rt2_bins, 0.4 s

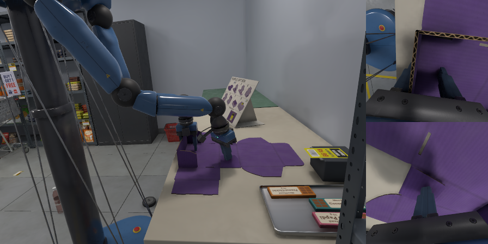R 601 -93 828, 20 14 -97, -52 85 2, 0. L 444 56 814, 3 0 -100, 99 -16 3, 50. Base. Camera 460 -880 1222, -4 96 -28, 100 1 -9

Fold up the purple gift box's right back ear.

0 127 125 142 122 128 142 146 128 128 128 128 128 128 120 128 128 128
